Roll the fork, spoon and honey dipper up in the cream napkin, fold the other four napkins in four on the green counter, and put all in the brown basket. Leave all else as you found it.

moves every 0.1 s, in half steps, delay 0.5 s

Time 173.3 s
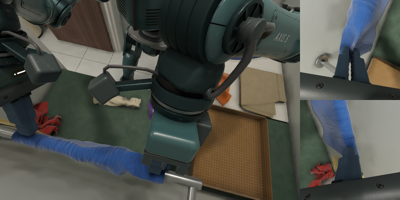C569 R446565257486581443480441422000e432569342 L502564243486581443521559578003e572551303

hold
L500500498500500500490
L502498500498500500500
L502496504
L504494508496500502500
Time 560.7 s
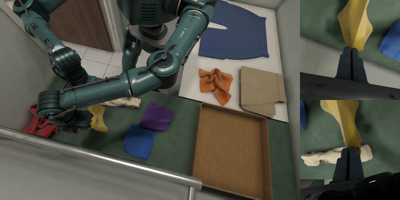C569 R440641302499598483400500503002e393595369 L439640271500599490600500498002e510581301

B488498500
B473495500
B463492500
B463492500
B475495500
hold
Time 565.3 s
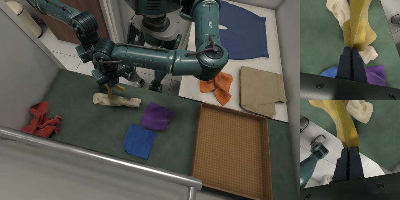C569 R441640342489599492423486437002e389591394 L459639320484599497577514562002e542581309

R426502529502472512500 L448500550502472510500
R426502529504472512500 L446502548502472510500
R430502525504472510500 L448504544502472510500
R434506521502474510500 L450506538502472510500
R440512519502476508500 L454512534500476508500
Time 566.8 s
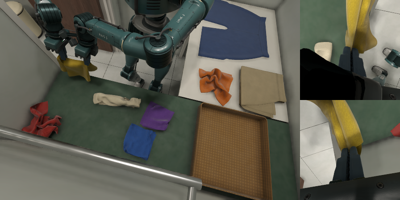C569 R397647358477596484477479405002e374589433 L425646351469594486523521595002e507586322

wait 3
R498502498 L506502496
R500512498 L506512496
R500522496 L508522494
R500534494 L508534490498500496500
R500540490 L508538486
R496536486 L504534482500500498500
R492526480502500502500 L500528476502500498500
R488522470 L496522466
R484520462502502500500 L492520458502500498500
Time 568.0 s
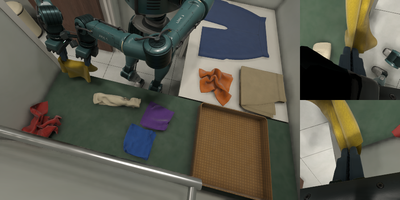C569 R397650358477596484477479405002e374591432 L426649351469594486523521595002e507588322

R484518460504502500500 L492520456502500498500
R484518458 L492518456504500498500
R484518460502502502500e510502462 L492518458
R484520462504502500500 L492522460502500498500
R484522464 L494524462502500496500
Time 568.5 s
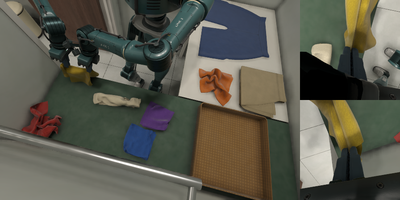C569 R396658353477596485478480405002e375594426 L424657345470595487523520595002e508592321

R486524464 L494522460504500496500
R486522466504500502500 L494524462
R486524466 L494526462502500498500e494510506
R486526466504502500500 L494526462502498498500
R486528468504502500500 L494526464504500498500
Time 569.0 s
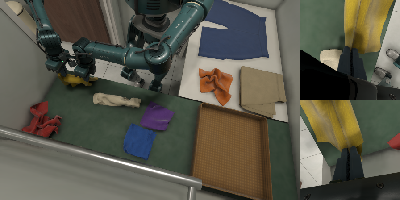C569 R392663342479597489477484404002e378596416 L421662335471595490523517596002e508596322

R486526468 L496528464504500498500
R488528468502502502500 L496528462502500498500
R488528468504502502500 L496528466502500498500
R486530470504500500500 L496530466502500498500
R488530470 L496530466504500498500
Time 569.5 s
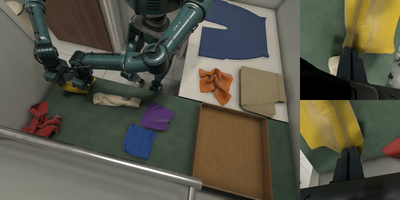C569 R389670333479597492477487404002e382599407 L418669326472596493523514596002e506600325

R488530472502502502500 L496530466
R490528474504502502500 L498530468502500498500
R490526478 L498526472
R492520484 L500520478502500498500
R494514490 L502514484
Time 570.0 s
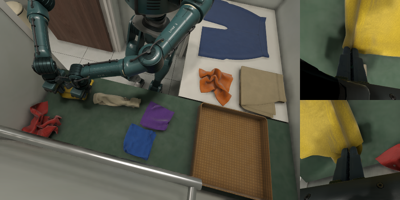C569 R386677325480598495477490403002e388603399 L415676318473596496523510597002e502606330

R496508494502502500500 L504508490
hold
hold
R498502500500500502500
hold
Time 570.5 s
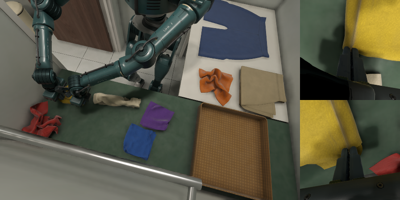C569 R384683320480598497477492403002e394606392 L413682312474596499523507597002e495609338

R498498500 L506500492
R498488500498500502500 L506490492498498500500
R498478498 L506478494
R498468496496498504500 L506468492496498500500
R498464494496498504500e488476506 L506464490494496502500
R498468492496498504500 L504470490494496502500
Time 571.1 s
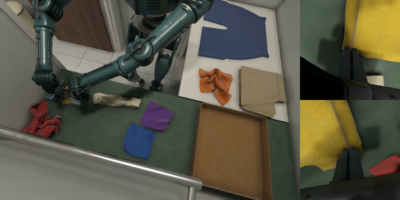C569 R384684319481598497477493403002e394606392 L413683312474596499523508597002e495609338

R498478492496498504500 L504478490496496502500
R496488490496496504500 L502486488496496502500
R496496486494496504500 L502496486494496502500
R494506482494496506500 L500506482494496502500
R492514480496498506500 L500516480496496504500
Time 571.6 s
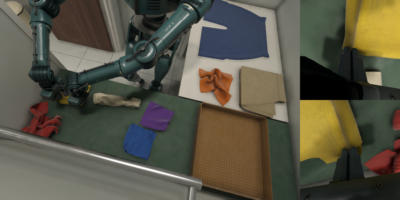C569 R384677318479598493480489403002e391602394 L413676311472596495521512597002e499605332

R492522480496498506500 L500522480496496504500
R492524480496498506500 L500524480496496504500
R492526484498498506500 L502526484
R494526486 L502526484498498502500
R496524490498500504500 L504524486498498502500
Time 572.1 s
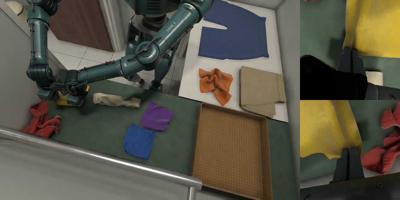C569 R383675315476596488484484403002e392602393 L412674309469595490517516597002e500605331

R496520492 L504520488
R496516494 L504516490498498500500
R496512496 L504512492
R498508498
R498504500500500502500
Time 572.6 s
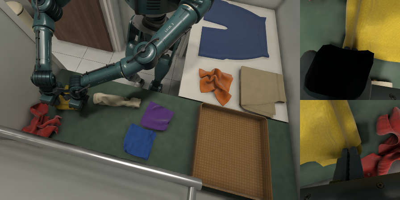C569 R382681310473595486487482403002e397606389 L410680305466593487513519597002e498609335

hold
hold
R500492500496502502500 L506494494496500498500
R500478502494502500500 L508482496492502496500e512480478
R500464504490502500500 L508466496490502496500
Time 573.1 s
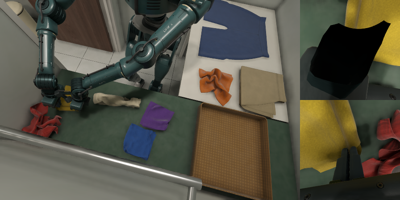C569 R381684309473595485487481403002e398607388 L410683305465593486512519597002e497610336

R502454504488504498500 L508456498488500496500
R502448504486504498500 L508450498484502498500
R502448504482504500500e466472534 L510450498482502498500
R504448506480504502500 L508448498482502500500
R504448506480504502500 L508448498480502500500
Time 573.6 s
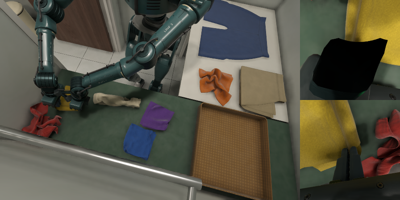C569 R381681310473594482488478403002e394605392 L410680305466592483513523596002e499606333

R502448506480504502500 L508448498478502500500e508456484
R502448506478504502500 L506448500478502502500e508456486
R502446506474502502500 L506446500476502502500e502458490
R502446506474502502500 L506448498474502500500
R500450504474502502500 L504450498474500500500
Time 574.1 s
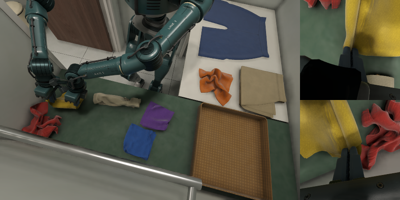C569 R382667311472590468485463408002e385599401 L411666306466589470515537592002e503597326

R500456502476502502500 L502458500476500500500
R500468502482500502500 L502468500482500500500
R500478502488500502500 L504478500488500500500
R500488500492502500500 L502490500492500500500
hold
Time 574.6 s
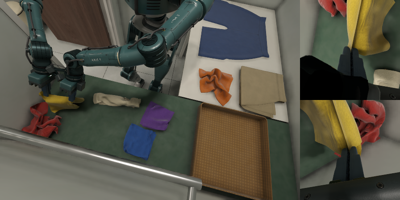C569 R383653313470581450485444419002e379596413 L412652306463579452516557581002e503586324

L502500498
hold
hold
hold
R500500498
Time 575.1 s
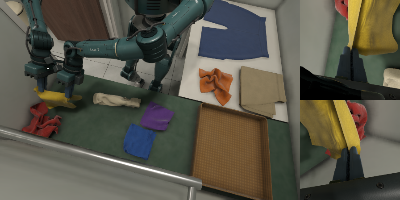C569 R383646314469574440486434426002e377595417 L412646307463572442515567573002e502583325

hold
hold
hold
hold
hold
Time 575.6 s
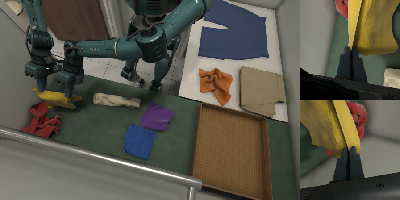C569 R383646314469574440486434426002e377595417 L412646307463572442515567573002e503583325

hold
hold
hold
hold
hold
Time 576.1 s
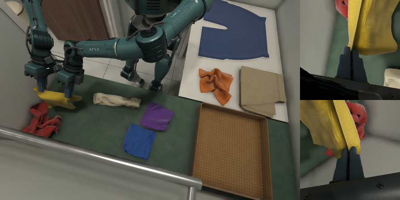C569 R383647314469574440486434426002e377595417 L412646307463572442515567573002e503583325

hold
R496502488 L500502490
R494506476498502502500 L496502480500500502500
R490512468496502502500 L492502472498500502500
R490518468494502502500 L492504472496500502500
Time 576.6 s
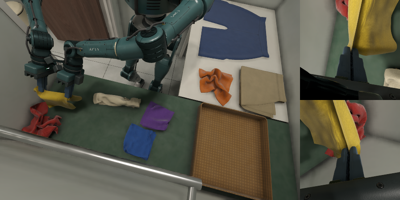C569 R383647314469574440486434426002e377595417 L412646307463572442515567573002e503583325

R494528478 L494510482496500502500
R498536492496502502500 L500518492
R498540498 L502526498498500502500
R498542500498502500500 L502530500e494512504
R500530506498502500500 L504524506498500500500
